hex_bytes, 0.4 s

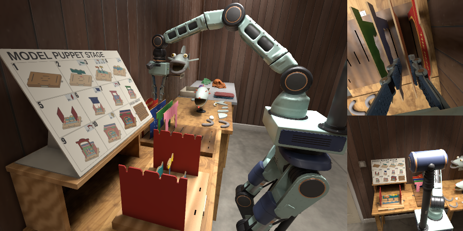R -78 239 992, -4 100 1, -96 -4 27, 20. Base. Camera 448, 1 33 94, 100 -3 0

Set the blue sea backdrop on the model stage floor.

7F880A84A800800800DAE800800800
